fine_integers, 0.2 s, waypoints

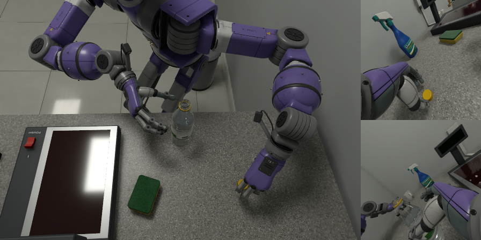R 276 315 1058, -48 84 -26, 87 50 0, 86, tips 15 -4 124, 21 97 126, 4 97 125, -12 98 122. L 240 594 955, 0 -1 -100, -98 -18 0, 45, tips 15 -17 124, 24 -77 125, 6 -77 125, -10 -40 66. Camera 537 556 1638, -40 -30 -87, -67 74 6
27601,31512,105769,-9507,-16431,-7231,8571,1491,-363,12440,2102,9692,12566,399,9724,12528,-1249,9778,12169,23998,59405,95511,24045,-20095,53,4535,1515,-1660,12413,2362,-7688,12523,585,-7701,12533,-1000,-4013,6593

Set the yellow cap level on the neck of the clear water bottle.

26353,33645,105032,-9523,-16425,-7239,8017,1491,37,12440,2102,9392,12566,399,9324,12528,-1249,9378,12168,23906,59460,93641,24054,-20097,47,3977,1515,-2159,12413,2362,-7438,12523,585,-7401,12533,-1030,-4013,6622
